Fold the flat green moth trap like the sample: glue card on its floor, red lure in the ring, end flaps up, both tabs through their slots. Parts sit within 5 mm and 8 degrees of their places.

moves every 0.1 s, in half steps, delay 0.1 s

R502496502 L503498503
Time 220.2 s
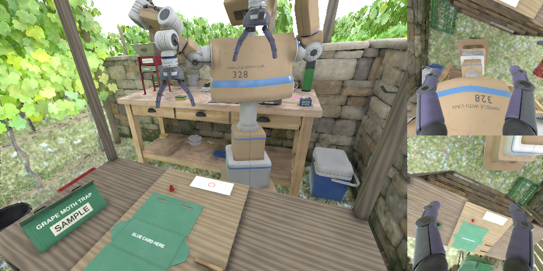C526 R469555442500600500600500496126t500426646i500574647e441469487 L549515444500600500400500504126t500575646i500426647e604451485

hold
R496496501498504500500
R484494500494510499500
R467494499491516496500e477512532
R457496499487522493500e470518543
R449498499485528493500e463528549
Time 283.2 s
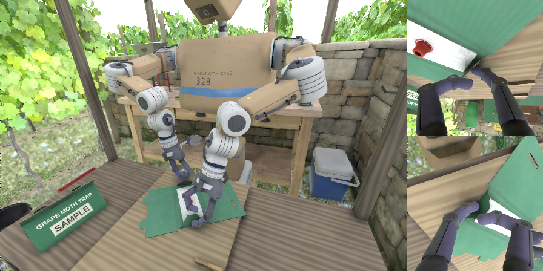C526 R477612391522597490570477432000t500500646i500511608e424523432 L486613345464590476571510430000t500501647i500489608e562526374

R545498502505520497500t500503499e534502483 L451496508491518496500
R539498498504518499500t500503499e534502485 L459496511493516496500
R530498494502514498500e525504491 L469496512495514497500
R523498497500510498500 L478496507497510497500
R512492509500506500500 L489492495
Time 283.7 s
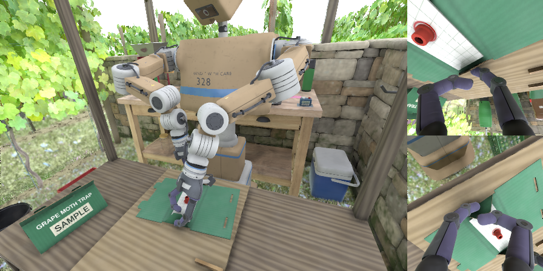C526 R487612391522597490558479422000t500501646i500511608e431525429 L475613346464590476560503420000t500499646i500489608e549526380

R499484524500500502500 L502484482500500500500
R470470534498486502500t500499500 L533468470503488503500t500501500
R439460536493472503500t500498501 L566458470511474507500t500503501
R421468523494466507500 L587468476516468503500e575470457
R419486507497466512500 L596484493521468497500e562478469
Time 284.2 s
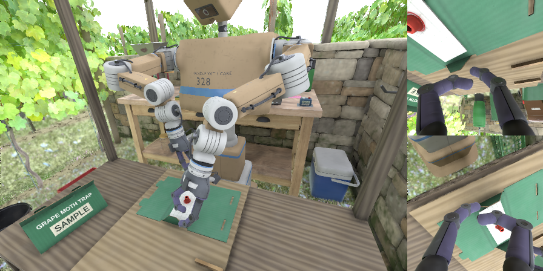C526 R479607397522597489567477429000t500501646i500511608e424522431 L483607340464590476568508427000t500499645i500489608e553523377

R416498483501466515500t500499500 L601496514526468485500
R408500463502466519500t500499500 L610498529530468476500
R406500451505468522500 L609500543531468470500
R415498448505472522500 L600500547530472468500
R432498456506476518500 L585500541525478471500
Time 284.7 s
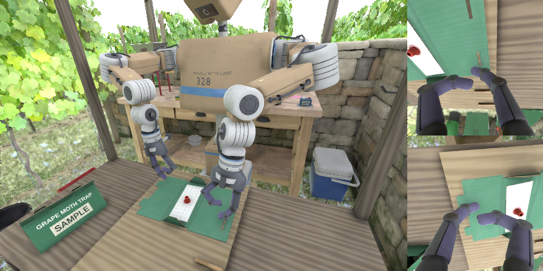C526 R457607389510599496587490451000t500500646i500511608e421515433 L509606346484598490587509451000t500500646i500489608e567518371

R448498466505482515500 L566498535520482476500e489482504
R471498481 L538498523512490484500
R489498495499496504500
L503498505
hold
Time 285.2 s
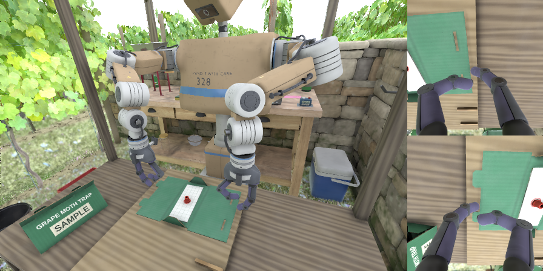C526 R447607383502600499592498461000t500500646i500511608e428514429 L520607352498600501592502461000t500500646i500489608e567515371

hold
hold
R504508501504500509500 L496506507496498491500
R507518497506498518500 L493516511491496484500
R509522496508498520500 L493522513490496479500e430510530
R509520496508498518500 L493522511492498482500e430510530
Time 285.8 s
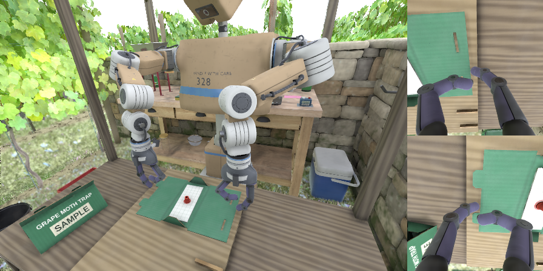C526 R448609382496600502592504462000t500500646i500511608e434515427 L520609352504600499592496462000t500500646i500489608e562516373

R509516498505498513500 L494516507494500489500
R508514502 L496514507
R508506502 L494508507
R510500500 L490502506
R512500501 L488500508
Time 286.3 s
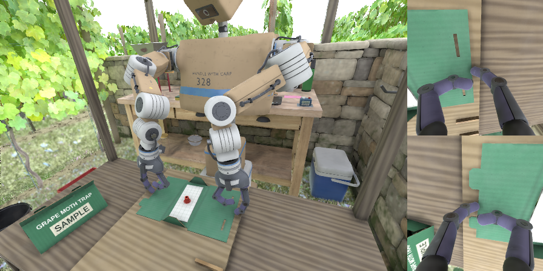C526 R449613381487599505592514463000t500500646i500511608e446520424 L518613354513599495592486463000t500500646i500489608e552518377

R510500500 L490500508
R508500502t500502500 L492500507
R505498503 L496498507
R503496503t500505499 L497496505t500496499
R503492503 L497492505t500495498
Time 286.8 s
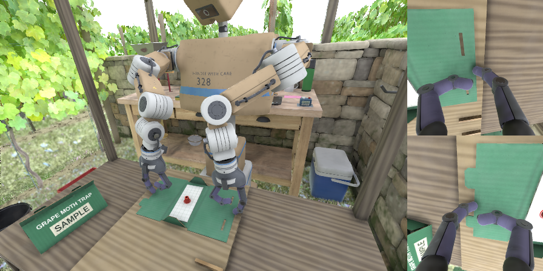C526 R451613380486599505592515463000t500497648i500511608e449520424 L516613354513599495592486463000t500503647i500489608e550519378

R503486503t500506497 L499484506t500494498
R505480505t500507497 L499476506t500493497
R505474503t500507496 L497468505t500492497
R508470502t500508496 L492464507t500491496
R510468502 L490460508e490466508
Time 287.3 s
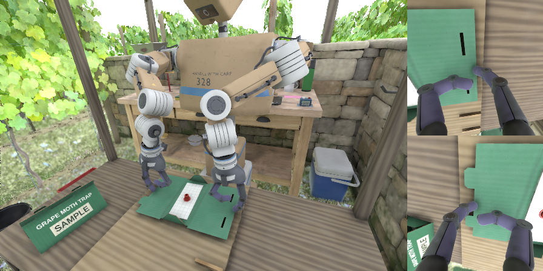C526 R451610380486599505592515463000t500496648i500511608e448518424 L516609354513599495592486463000t500504648i500489608e551516378

R514468501t500510495 L488462510t500490495
R515472499 L487468512
R515480499t500513493 L487476512t500488494
R512488501 Lt500486493
R505494503499500496500t500513493 L497494505502500502500t500487493
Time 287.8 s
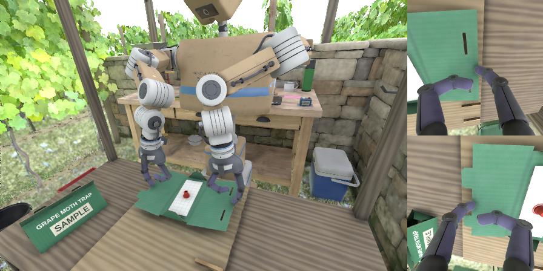C526 R453604379486599505592515463000t500496648i500511608e449514424 L514602355514599495592485463000t500504649i500489608e549510379

R492508508495500487500t500498501 L510508500505500513500t500501500
R481518512489500475500t500494503 L519518496511500525500t500506503
R479522514487500468500e391506531 L524524493514500530500
R479520514487500468500 L526526492513500532500
R474518515486500470500 L528524492512500531500
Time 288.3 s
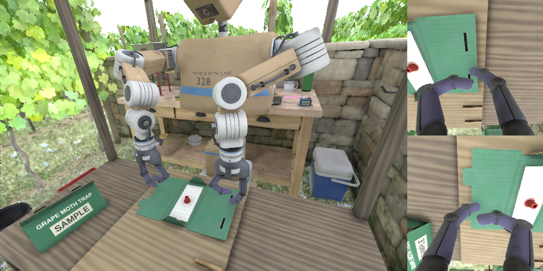C526 R451607380501600500593499463000t500502645i500511608e434514427 L516605354500600501593501463000t500498645i500489608e562511373

R474516517488500473500t500499501 L530520492510500527500
R481508512492500482500 L522510495506498518500
L511502498
hold
R500498502
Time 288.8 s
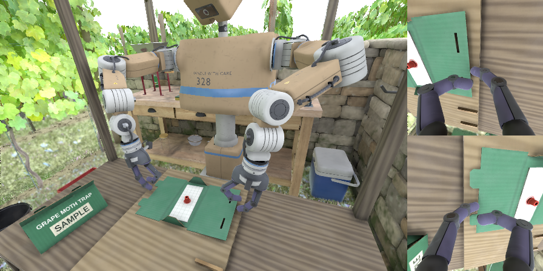C526 R447610382519598492591479464000t500500646i500511608e418518435 L521609353481598507591520464000t500499646i500489608e579516369

R499498504 L499500504
R494498507500500498500 L497510505
R488498508502500498500 L495518505
R479498510 L495516505
R477498511502500498500 L492508507502500500500
